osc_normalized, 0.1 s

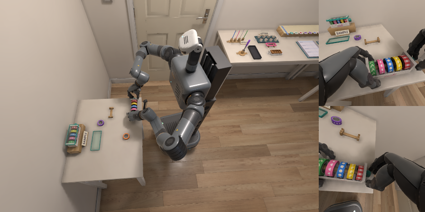R 400 -120 32, -8 25 -97, 84 -51 -20, 29, tips 16 24 123, 26 70 125, 6 70 124, -13 40 66. L 434 16 18, -9 -48 -87, -100 6 6, 41, tips 17 -7 123, 27 -86 125, 6 -44 74, -13 -40 66. Base. Camera 439 606 1105, -16 -48 -86, -96 27 3

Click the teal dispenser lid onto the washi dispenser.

[-0.006, -0.031, 0.037, 0.000, 0.000, 0.000, 0.22, 0.000, 0.000, 0.000, 0.000, 0.000, 0.000, 0.000, 0.000, 0.000, 0.000, 0.000, 0.000, -0.001, 0.007, 0.000, 0.000, 0.000, 0.000, 0.04, 0.000, 0.000, 0.000, 0.000, 0.000, 0.000, 0.000, 0.000, 0.000, 0.000, 0.000, 0.000, 0.000, 0.000, 0.000]
